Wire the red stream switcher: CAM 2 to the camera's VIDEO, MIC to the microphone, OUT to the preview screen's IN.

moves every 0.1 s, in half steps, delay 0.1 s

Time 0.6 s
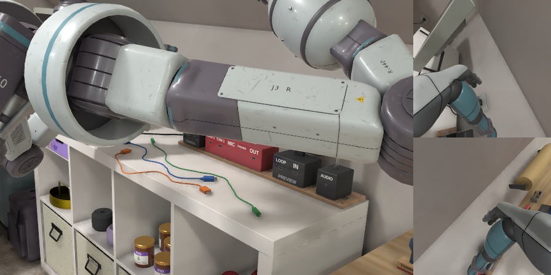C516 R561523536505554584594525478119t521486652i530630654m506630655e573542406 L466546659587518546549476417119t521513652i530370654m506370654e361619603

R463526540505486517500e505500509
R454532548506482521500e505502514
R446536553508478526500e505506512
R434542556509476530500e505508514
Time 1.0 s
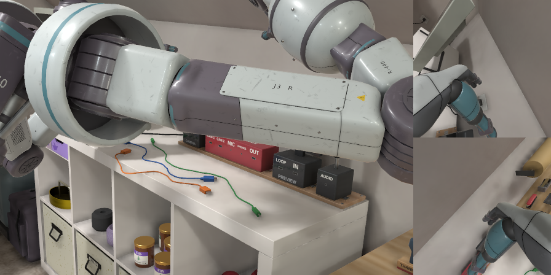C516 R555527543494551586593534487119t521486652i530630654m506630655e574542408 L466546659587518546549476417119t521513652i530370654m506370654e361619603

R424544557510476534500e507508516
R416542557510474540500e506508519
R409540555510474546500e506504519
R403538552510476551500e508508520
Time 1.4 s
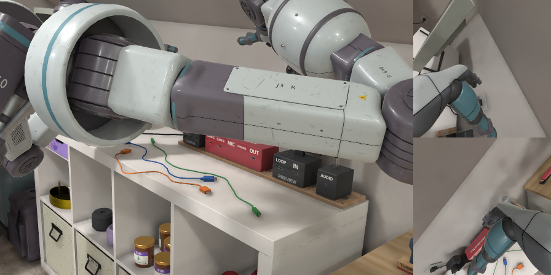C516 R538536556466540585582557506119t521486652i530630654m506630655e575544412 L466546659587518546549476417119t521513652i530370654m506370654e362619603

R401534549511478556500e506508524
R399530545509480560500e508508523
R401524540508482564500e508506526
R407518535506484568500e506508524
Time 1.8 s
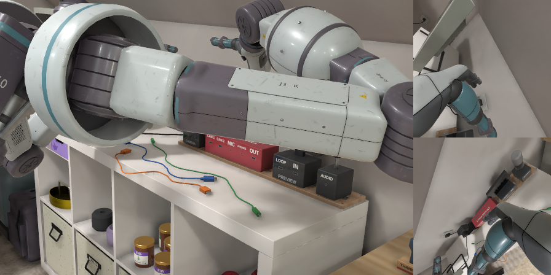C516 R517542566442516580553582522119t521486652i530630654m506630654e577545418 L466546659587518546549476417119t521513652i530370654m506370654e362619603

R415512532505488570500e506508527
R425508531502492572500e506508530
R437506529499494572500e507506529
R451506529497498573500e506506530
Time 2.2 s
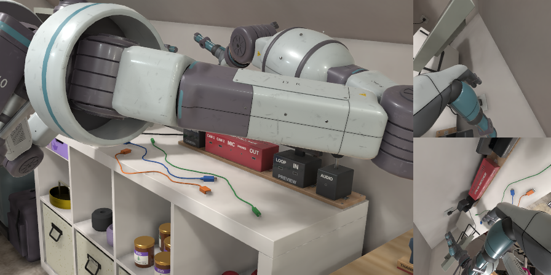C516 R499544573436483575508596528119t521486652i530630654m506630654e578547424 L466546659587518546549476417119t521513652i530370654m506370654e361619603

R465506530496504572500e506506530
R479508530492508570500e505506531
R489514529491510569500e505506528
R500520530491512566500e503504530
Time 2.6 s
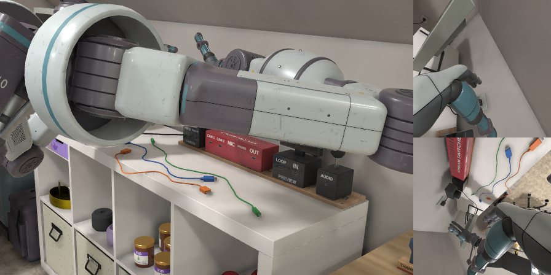C516 R492544579450459576466590526119t521486652i530630654m506630654e579548430 L466547659587518546549475417119t521513652i530370654m506370654e362619603

R510528529489516562500e503504527
R522534529487518556500e503504524
R527538524487518553500e502504523
R530544521488520549500e502500526
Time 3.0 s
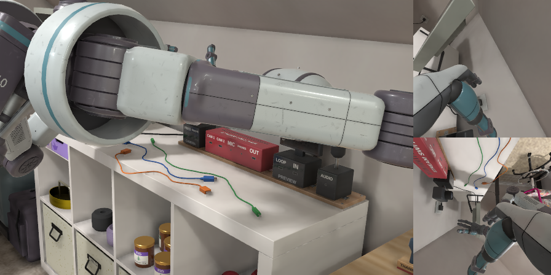C516 R495549586484448584428565526119t521486652i530630654m506630654e580549436 L466546659587518546549476417119t521513652i530370654m506370654e361619603

R533546518487522545500e504496521
R533546515487520539500e502500517
R532548511488520534500e502500517
R531546507491518528500e501498516
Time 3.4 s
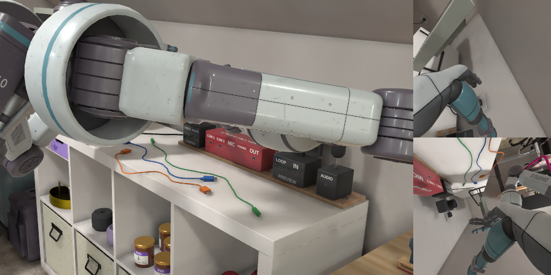C516 R502558590512454588415541533119t521486652i530630654m506630654e580550440 L466546659587518546549475417119t521513652i530370654m506370654e361619603

R528542504492516524500e501496513
R524536502492514521500e501498510
R520530501492512515500e500500511
R514520500495510510500e503498506
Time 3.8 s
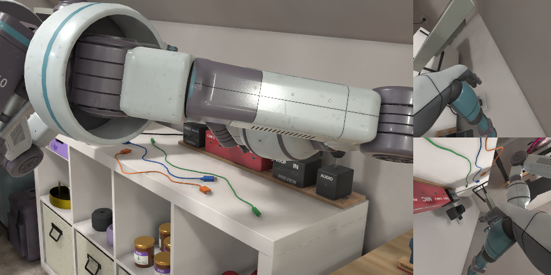C516 R509567591530463588413528541119t521486652i530630654m506630654e581550443 L466546659587518546549476417119t521513652i530370654m506370654e361619603

R508514500497506506500e501498504
hold
R503502500
hold
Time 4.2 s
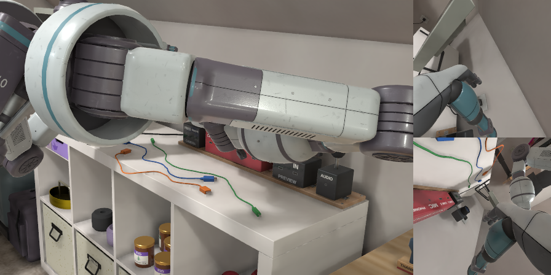C516 R511570591536467587414525544119t521486652i530630654m506630654e581550444 L466546659587518546549475417119t521513652i530370654m506370654e361619603

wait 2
R500502500
L500502500
Re499496501 Le495496491
hold
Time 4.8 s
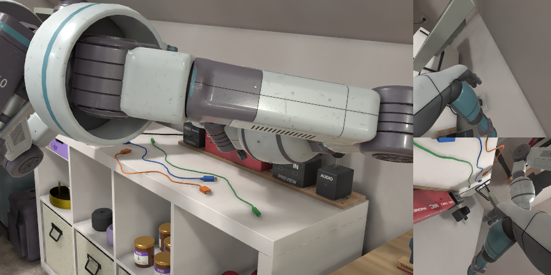C516 R512571591536467588414525544119t521486652i530630654m506630654e581550444 L466547659587518546549476417119t521513652i530370654m506370654e361619603

Re496492501 Le489490485
R499504499499500501500e494492500 Le485488481
Re494488500 Le482484478
Re493488501 Le484486477
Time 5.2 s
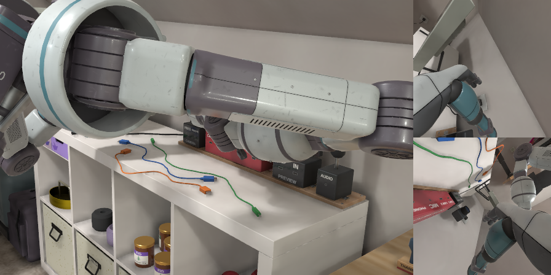C516 R512570591536468588414524544119t521486652i530630654m506630654e580548444 L466546659587518546549476417119t521513652i530370654m506370654e359617600

Re493488501 L500502500e482482475
Re493484501 Le481480474
Re491484503 L500502500e481478471
Re491482503 Le481476471
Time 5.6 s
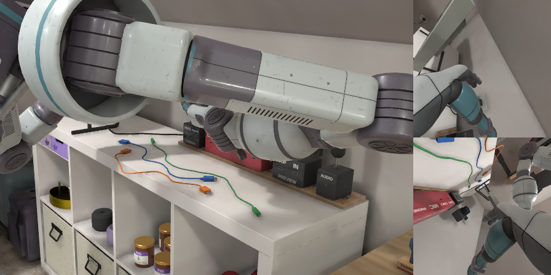C516 R512571591536468588414524544119t521486652i530630654m506630654e579545444 L466547659587518546549476416119t521513652i530370654m506370654e356614595

Re491482503 Le480476470
Re493480504 Le483476470
Re493480504 Le484476471
R500502500e491482503 Le484474471
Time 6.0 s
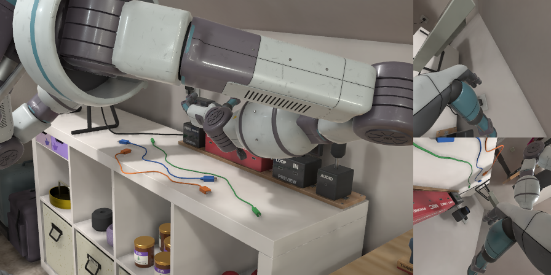C516 R511571591536468588414524544119t521486652i530630654m506630654e577541444 L466547659587518546549476416119t521513652i530370654m506370654e352609589

Re490480504 L500502500e484472471
Re491478505 Le484472471
Re491478505 Le484472471
Re490476507 Le485470473
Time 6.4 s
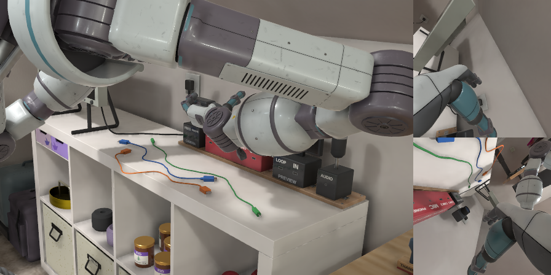C516 R511571591536468588414524544119t521486652i530630654m506630654e575537445 L466547659587518546549476416119t521513652i530370654m506370654e349603584

Re490474507 Le487468471
Re490472507 Le487468471
Re488474508 Le487466471
Re490472510 L500500500e485464473
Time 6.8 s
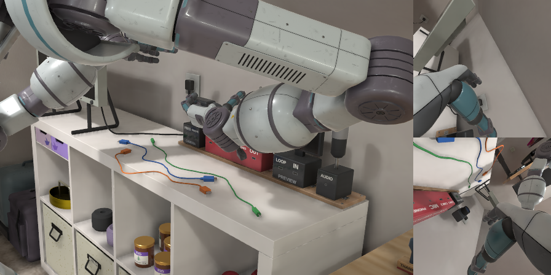C516 R512571591536468588414524544119t521486652i530630654m506630654e573532446 L466547659587518546549476416119t521513652i530370654m506370654e346597578

R500500500e488468511 L500500500e487462474
Re487466512 Le487462474
R500498500e488470511 Le489466477
Re490478510 L500500500e491474481
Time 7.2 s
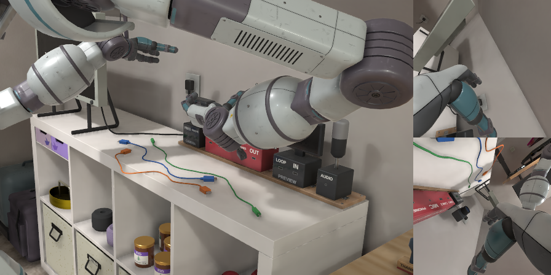C516 R511571591536467588414524544119t521486652i530630654m506630654e571526448 L466547659587518546549476416119t521513652i530370654m506370654e343590572

Re491484505 Le495480486
R501498501 L500496500
R501496501e496488504 Le499488493
R500498500500500500500e496492504
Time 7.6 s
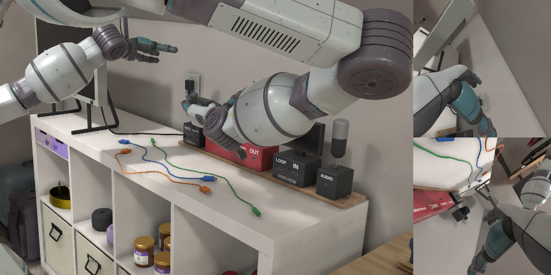C516 R512571591536468588414524544119t521486652i530630654m506630654e569522449 L466547659587518546549476417119t521513652i530370654m506370654e342585569

hold
hold
R500498500
hold
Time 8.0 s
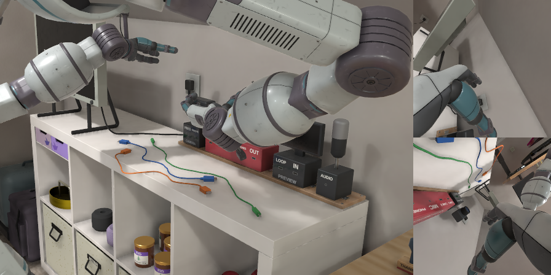C516 R511571591536468588414524544119t521486652i530630654m506630654e569521450 L466547659587518546549476417119t521513652i530370654m506370654e341584568

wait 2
Li499500500m500506500
Li496500500m500535495
Li494500499m501565470
L500498500i493500499m502564449
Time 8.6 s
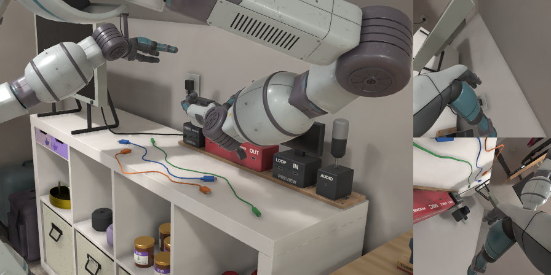C516 R511571591536468588414524544119t521486652i530630654m506630654e569521449 L466547659587518546549476417119t521514652i529370654m506374654e341584568

Lm503539446
hold
hold
Lm500501496
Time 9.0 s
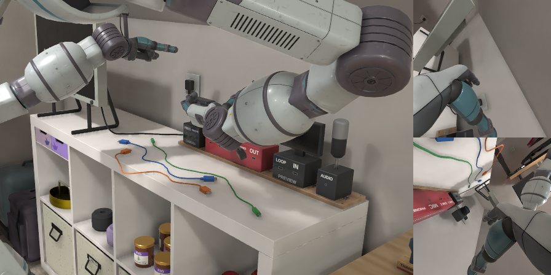C516 R511570591536468588414524544119t521486652i530630654m506630654e569521449 L466547659587518546549476417086t521514652i522371653m508445597e341584568

hold
hold
Ri498500500m500488500
Ri495500500m500459491
Ri493500499m501434465
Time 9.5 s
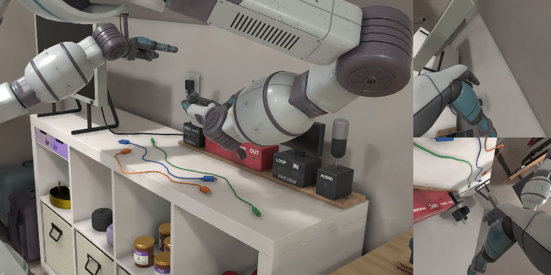C516 R511570591536468588414524544119t521486652i529630654m506623655e569521449 L466547659587518546549476417085t521514652i522371653m508446593e341584568

Ri494500499m502441445
Rm499468453
Ri497502499m500488473
Ri498501500m502497492
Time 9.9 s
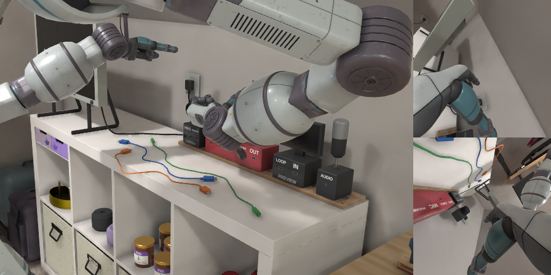C516 R511570591536468588414524544087t521486652i523629653m507557600e569521449 L466547659587518546549476417085t521514652i522371653m508446593e341584568

Rm501498495
hold
hold
Rm500500499
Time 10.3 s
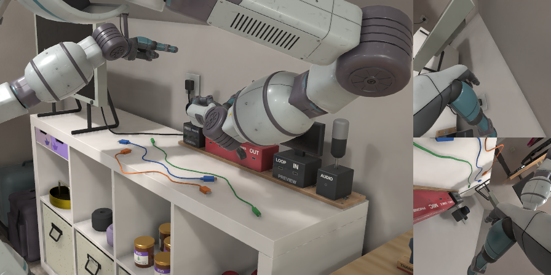C516 R511570591536468588414524544086t521486652i521630653m508554594e569521449 L466547659587518546549476417085t521514652i522371653m508446593e341584569

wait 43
R500504500 L500502500
Re496496504 L500504500e497494494
R500504500e493488507 L500504500e496484487
R500500500e487478509 L500502500e494474481
Re483474511 Le492468477
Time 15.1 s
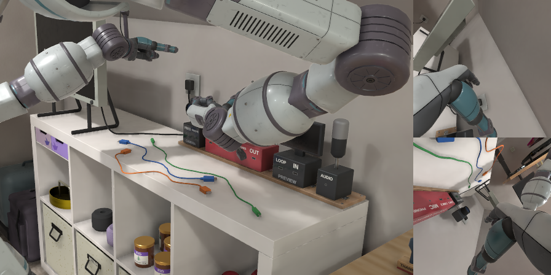C516 R512571591536467587414525544086t521486652i521630653m508554593e568520450 L466546659587518546549476416085t521514652i522371653m508446593e341583568

Re481470512 Le492464474
R497504500499500501500e477468513 Le494462473
R499504499e477468513 Le495464474
Re478470512 L500502500e496468479
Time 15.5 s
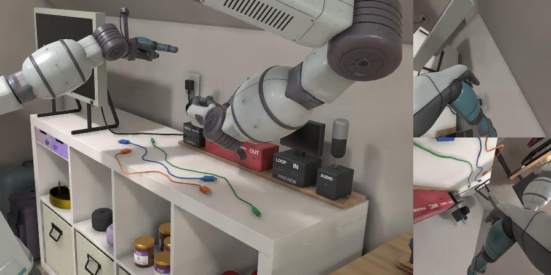C516 R512571591536467587414524544086t521486652i521630653m508554593e565514452 L466547659587518546549476416085t521514652i522371653m508446593e340576563

R501502499e481476509 L500500500e498472483
R501498501e486482505 L500496500e499480490
R500496500500500500500e491488503 Le500488494
R499502499
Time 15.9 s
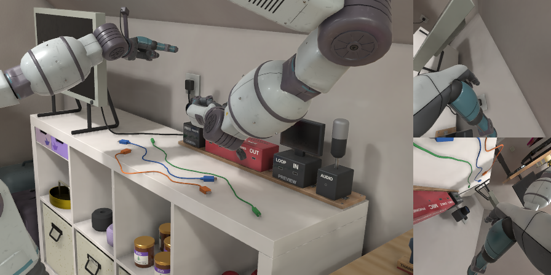C516 R511571591536467587414524544086t521486652i521630653m508554593e561508454 L466546659587518546549476416085t521514652i522371653m508446593e339570559

R500500500
L500496500
hold
hold
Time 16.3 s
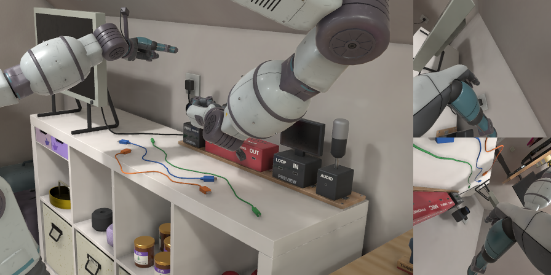C516 R511571591536468588414524544086t521486652i521630653m508554593e560508454 L466547659587518546549476417085t521514652i522371653m508446593e339570559

hold
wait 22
Ri500496501 Li500503501
R500500500500504500500t500504501i500490502 L501500499497502503500t500496501i500511502
R499500501501508501500t500507502i500487502 L502500496494506505500t500493502i500514502
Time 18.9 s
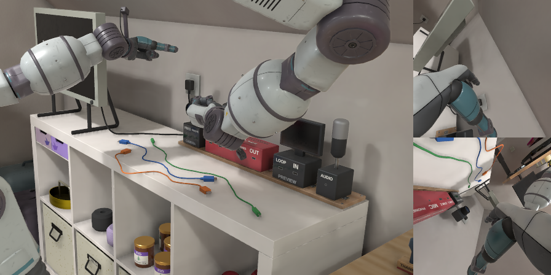C516 R511571591536467587414524544085t521486652i521629653m508554593e560508454 L466546659587518546549476416085t521514652i522371653m508446593e339569559

R496500501504512502500t500510501i500487501 L503500494490510510500t500490501i500514501
R496500504506516503500t500511500i500489500 L502502493485514511500t500489500i500511500
R496504504506522503500t500511500i500489500 L503502489483518514500t500489500i500511500e464454555
R496502504507526504500t500510499i500489496 L503504486480524516500t500490500i500511495
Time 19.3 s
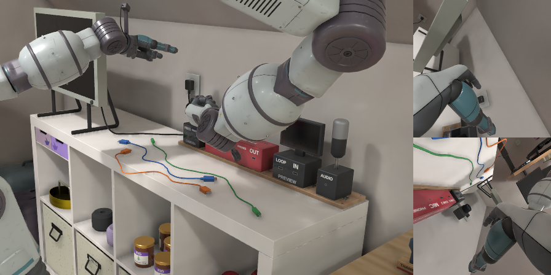C516 R511571591543466584417522551067t522497654i521613655m508554593e558512454 L467547657588526539546473415066t522503654i522388655m508446593e336566564

R494502503508528506500t500510500i501489491 L502506485480530516500t500490500i501511489
R496504504508528506500t500509499i502490486 L499510482481534515500t500490499i502510485
R496504504508528506500t500510494i502491484e470550520 L498514480483536514500t500490493i502509485
R496504504510530505500t501512485i502491489 L498516480484538509500t501489487i502509491
